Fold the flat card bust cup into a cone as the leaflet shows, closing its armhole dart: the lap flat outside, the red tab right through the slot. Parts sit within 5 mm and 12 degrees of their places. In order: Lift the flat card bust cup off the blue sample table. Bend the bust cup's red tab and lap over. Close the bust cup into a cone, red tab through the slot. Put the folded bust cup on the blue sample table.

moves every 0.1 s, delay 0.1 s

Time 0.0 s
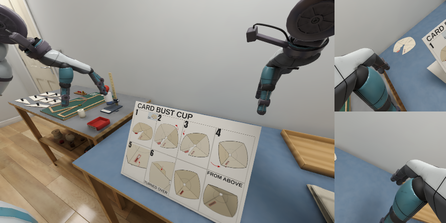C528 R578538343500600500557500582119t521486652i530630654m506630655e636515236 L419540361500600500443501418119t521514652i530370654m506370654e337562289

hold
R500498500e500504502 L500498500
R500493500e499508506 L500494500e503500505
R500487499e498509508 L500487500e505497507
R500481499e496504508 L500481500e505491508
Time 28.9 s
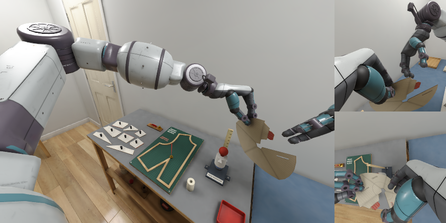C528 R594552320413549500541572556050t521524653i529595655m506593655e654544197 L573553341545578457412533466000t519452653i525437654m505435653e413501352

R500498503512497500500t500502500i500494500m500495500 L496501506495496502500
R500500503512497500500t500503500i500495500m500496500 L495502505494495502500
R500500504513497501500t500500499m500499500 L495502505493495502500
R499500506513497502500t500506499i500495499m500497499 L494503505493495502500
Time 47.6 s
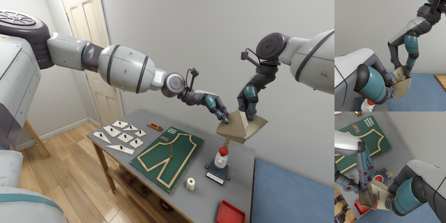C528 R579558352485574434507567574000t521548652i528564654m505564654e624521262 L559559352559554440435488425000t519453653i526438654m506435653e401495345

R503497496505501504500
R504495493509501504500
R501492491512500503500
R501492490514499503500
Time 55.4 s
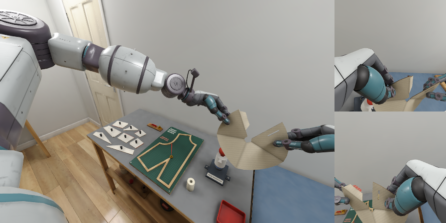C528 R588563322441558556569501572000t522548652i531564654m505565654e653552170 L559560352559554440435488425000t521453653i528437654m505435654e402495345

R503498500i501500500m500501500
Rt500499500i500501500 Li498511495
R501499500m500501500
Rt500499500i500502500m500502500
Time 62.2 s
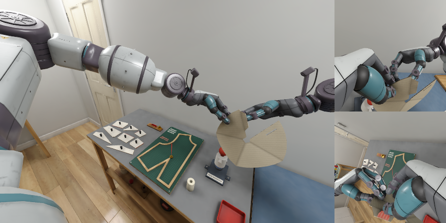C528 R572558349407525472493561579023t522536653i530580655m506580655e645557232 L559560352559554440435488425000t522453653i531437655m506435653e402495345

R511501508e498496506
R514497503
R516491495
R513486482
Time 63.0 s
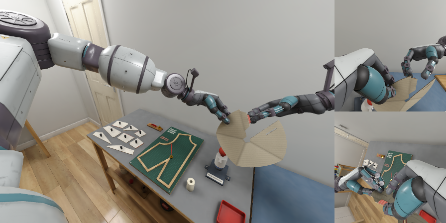C528 R580551341407525472493561579024t521536653i530580655m506580655e648553225 L559560352559554441435488425000t522453653i531437655m506435653e402495346

hold
hold
hold
hold
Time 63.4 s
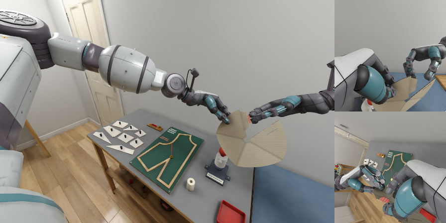C528 R580551341407525472493561579024t521536653i530580655m506580655e648553224 L559560352559554440435488425000t522453653i531437655m506435653e402495345

R500499498
hold
hold
R500502503
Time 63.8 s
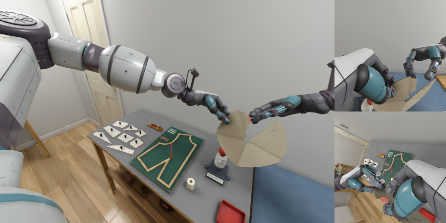C528 R580550341407525472493561579024t521536653i530580655m506580655e648553224 L559560352559554441435488425000t522453653i531437655m506435653e402495345

R495511513
R490519522499500500500e493504519
R489517519 Lt503480493m501508496
R491508509
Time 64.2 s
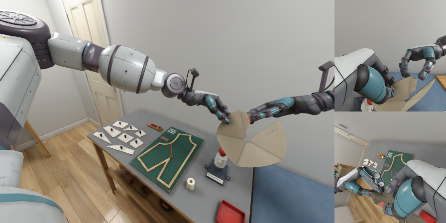C528 R577555346407524471492562578024t521536653i530580655m506580655e646555230 L559560352559554441435488425000t522453653i531437655m506435653e402494345

R492503502
R491503500
R491504501
R491504502
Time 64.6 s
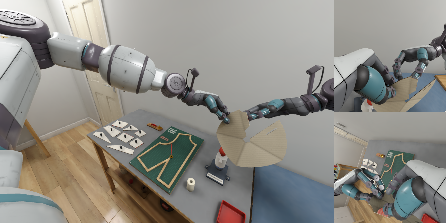C528 R574557348407525472492562578024t521536653i530580655m506580655e645555231 L559559352559554440435488425000t522453653i531438655m507435653e402495345

R491504501500501500500
R492502499501502499500
hold
R499499498501502498500
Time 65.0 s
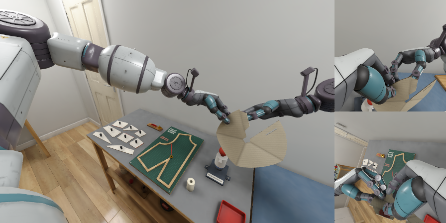C528 R571558348407525473494561579023t521537653i530580655m506580655e646556230 L559560352559554440435488425000t522453653i531438655m507435653e402495345

R499500499t500499500
R499500500501502499500
hold
R501500501
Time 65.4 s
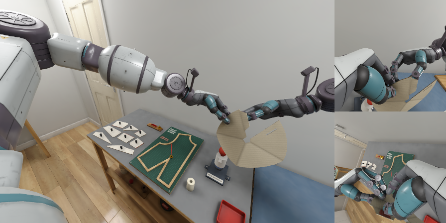C528 R571558348407527476497561579023t522537653i530580655m506580655e646555229 L559560352559554440435488425000t522453653i531438655m507435653e402495345

R508500505500499500500t499498500
R516500508
R523495504e500494501
R522490495500502499500
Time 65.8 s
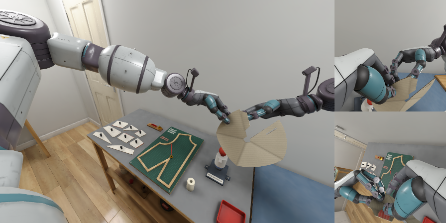C528 R575558350407527475496561579024t521535653i530580655m506580655e646555230 L559559352559554441435488425000t522453653i531438655m507435653e402494345

R511485481502505497500t500501500
R495486472504507494500
R481490472504508494500
R475496481503507494500
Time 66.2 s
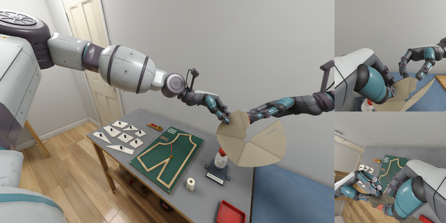C528 R577553343407533483505558581024t521536653i530580655m506580655e650551219 L559560352559554440435488425000t522453653i531438655m507435653e402495345

R480503495502504497500
R490506507e500497501
R501507513499499501500e497501510
R508505513498497502500e496504514
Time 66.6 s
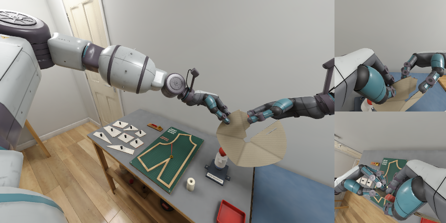C528 R571554341408537488512555582024t521536653i530580655m506580655e650550218 L559560352559554440435488425000t522453653i531438655m507435653e402494345

R509505513498496503500e495506516
R507507514498495504500
R502506514498495504500
R498509514497495504500t501500500
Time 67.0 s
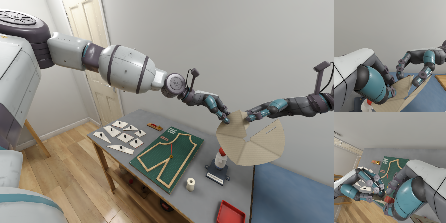C528 R574556347407532482504558581024t521535653i530580655m506580655e648553226 L559559352559554441435488425000t522453653i531437655m507437652e402494345

R496508512497495504500t501501500
R495507509498496503500
R496504505499498502500
Rt501504499
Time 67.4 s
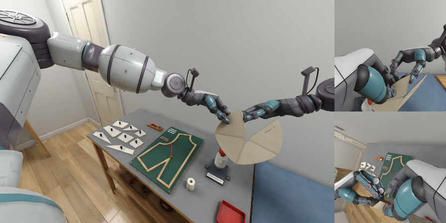C528 R572559350407527475496561579027t521533654i530580655m506580655e645555231 L559560352559554441435488425000t522453653i531437655m507437652e402494345

R500500500t501505499
R502500501t502506499
R508500504501502498500 Lt503479492i498515494m500505497
R515499506502503497500t502506499
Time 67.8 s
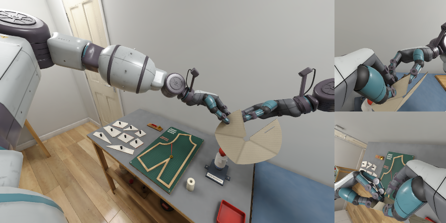C528 R573559351407526474496561579026t521533654i530580655m506580655e645555232 L559560352559554441436488425000t522453653i531436655m507438652e402494345

R521495501502503497500t501506499
R524491492502503498500t500503499
R527487480504505497500t499499500e512491469
R529485471506506495500t499497501e515489457
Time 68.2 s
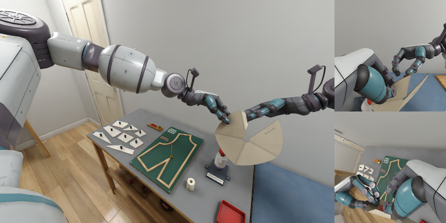C528 R581557350407530480501559581020t522539653i530580655m506580655e648553225 L559560352559554440435488425000t522453653i530437655m506437652e402494345

R531483465509508493500t499497501e516489447
R530484462510509492500e514491442
R528487461510510491500
R525489463510510491500
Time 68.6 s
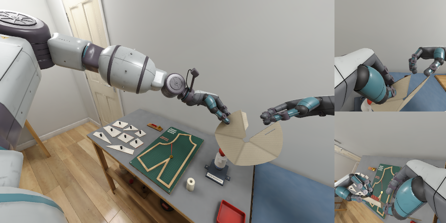C528 R594551337409541495517547587023t521536653i530580655m506580655e653549203 L559560352559554440435488425000t522453653i530437655m506437652e402495345

R521495467510510491500
R517499472511510491500
R511506477511510491500 Lm500504498
R505511482510510492500
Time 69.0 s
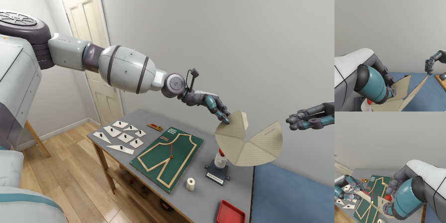C528 R602550325416552516535530589023t521536653i530580655m506580655e655549180 L559560352559554440435488425000t522453653i530437655m506437652e402495345

R496514491507507494500
R490514499504504497500
R491509503502501499500e500499498
R496504502
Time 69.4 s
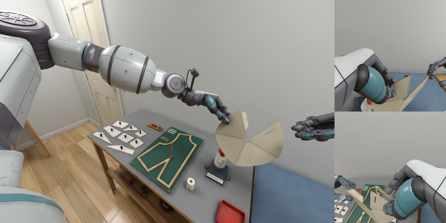C528 R601555322422556528545519587023t521536653i530580655m506580655e654549174 L559560352559554441435488425000t522453653i530437655m506436652e402495345

hold
hold
R501507506500498502500
R500514512500497505500
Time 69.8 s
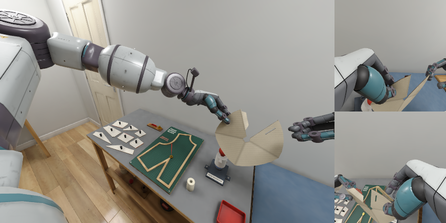C528 R600555322422556528544519588023t521536653i530580655m506580655e654549174 L559559352559554441435488425000t522453653i530437655m506436652e402494345

R497519515499496506500
R494518514500496505500
R489516511500497504500
R486513508
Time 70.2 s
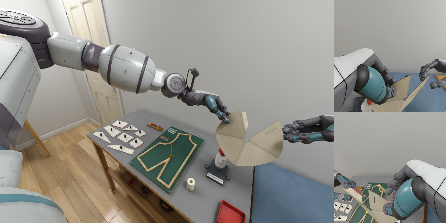C528 R598562328416550523538522590023t521536653i530580655m506580655e654554180 L559560352559554440435488425000t522453653i530437655m506436652e402494345

R485510505
R486508503
R492505502500500500500
hold
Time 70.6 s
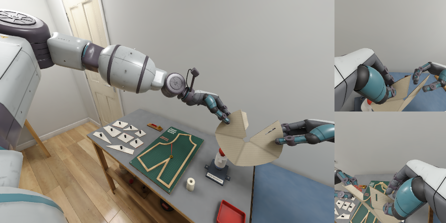C528 R593566330416549522537523590023t521536653i530580655m506580655e654556182 L559559352559554441435488425000t522453653i530437655m506436652e402494345

hold
R500500500
hold
Lt502479492m500504498
hold
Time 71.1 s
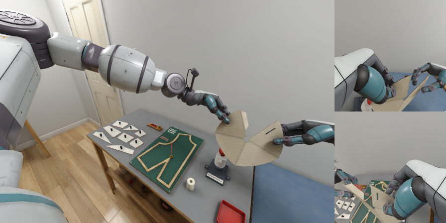C528 R593566330416549522537523590023t521536653i530580655m506580655e654556182 L559559352559554440435488425000t522453653i530437655m506436652e402494345

R499500501
hold
hold
hold
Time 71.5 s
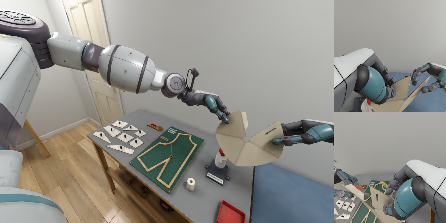C528 R592566330416549522537523590023t521536653i530580655m506580655e654556183 L559559352559554440435488425000t522453653i530437655m506436652e402494345

R500501500t500503500i499498500m500498500
Rt500506500i499494500m500495500
Rm500495500
Rt500506500i500494500m500495500
Rt500505500i500494500m500495500
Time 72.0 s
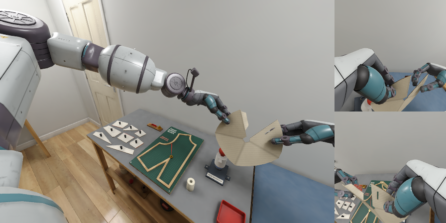C528 R592567330416549522537523590012t521542654i529574655m506575655e654556183 L559559352559554441435488425000t522453653i530437655m506436652e402494345

Rt500505500i500494500m500495500
Rt500505500i500494500m500495500
Rt500505500i500494500m500495500
Rt500505500m500495500
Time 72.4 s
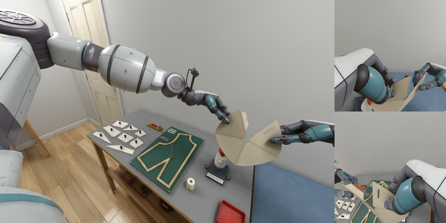C528 R592567330416549522537523590000t522547654i530568655m506569655e654556183 L559559352559554441435488425000t522453653i530437655m506436652e402494345

R500500501500499500500t500504498i500496498m500499499
R501499506497494500500t501513495i500491496m500497498
R502499511493488501500t502521491i500486494m500495496e500498530
R503499517490484501500t503523491i499486494m500494497e499498542
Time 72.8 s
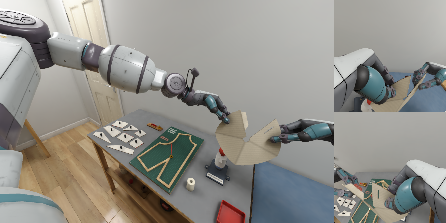C528 R593567332414549513530527592000t521550653i530566655m506567654e654556189 L559559352559554441435488425000t522453653i530437655m506436652e402494345

R502499519489483500500i499485494m500493497
R499499520489483499500
R498497519489484498500m501493497
R496498518488484497500
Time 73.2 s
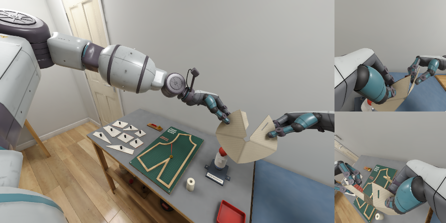C528 R593566338414549485508541591000t521550653i530565655m505567654e652555210 L559559352559554441435488425000t522453653i530437655m506436653e402494345

R495498518488484496500 Lt502479492i499516493m501504498
R494499518488485494500
R493499518488486493500
R492498517488486492500
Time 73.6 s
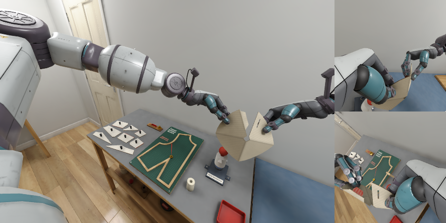C528 R591566344424550459493556583000t521550653i530565655m506567654e645549232 L559559352559554441435488425000t521453653i528437655m506435653e402494345

R491498516489486491500e476476550
R489497515489486490500
R488497514490487488500
R487497513491488487500
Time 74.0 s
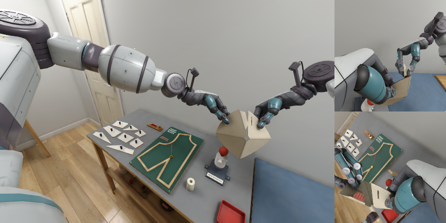C528 R588565349440551438486569571000t521550653i530565655m506567654e635540252 L559559352559554441435488425000t521453653i528437655m506435653e402494345

R487496511493489485500
R486494508496489484500
R485491506499490483500
R485490503502492482500
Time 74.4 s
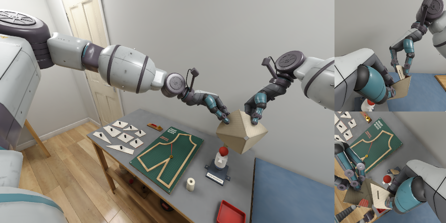C528 R583563352462556427491577564000t521550653i530565655m506567654e625531264 L559559352559554440435488425000t521453653i528437655m506435653e402495345

R485489501505493482500e490473507
R486490499506494482500e494472499
R487490499507495484500
R492494499505497490500
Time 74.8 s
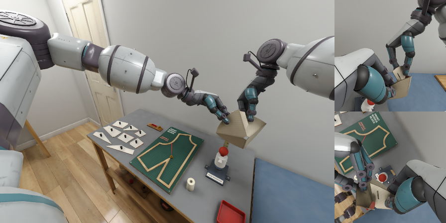C528 R579559352484568428503573569000t521550653i530565655m506567654e621521266 L559560352559554440435488425000t521453653i528437655m506435653e402495345

hold
hold
hold
R502499499503501503500
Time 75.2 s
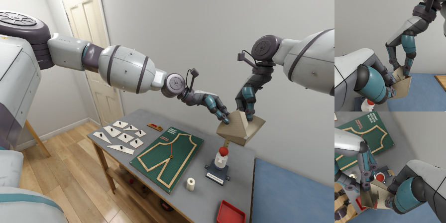C528 R578559352488570430504571570000t521550653i530565655m506567654e621520265 L559560352559554440435488425000t521453653i528437655m506435653e401495345

R503497497505501505500
R503495494508501505500
R501494493511499505500
R501493492513498504500
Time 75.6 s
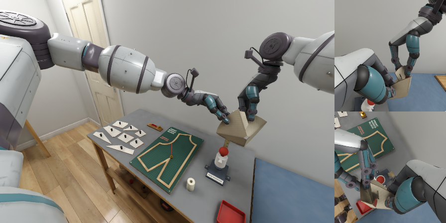C528 R579558350484576437500564577000t521550653i530565655m506567654e627522259 L559560352559554440435488425000t521453653i528437654m506435653e402495345

R501493492513499504500
R500493492511499502500
R499494492510499501500
R499495493510498502500
